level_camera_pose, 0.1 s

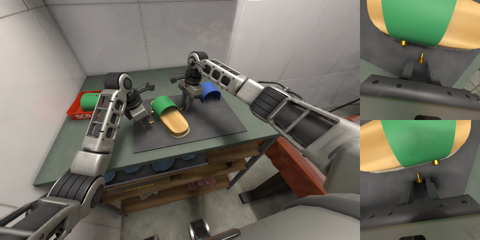R 24 409 465, -20 97 -13, -54 0 84, 30. L -136 409 363, 21 97 13, 52 0 -85, 30. Camera 429, 0 73 68, 100 0 0
R506602366480597487446500584030 L466602341521597513552500415030

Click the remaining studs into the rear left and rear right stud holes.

R506603366480597487447500585000 L466603341521597513552500415000
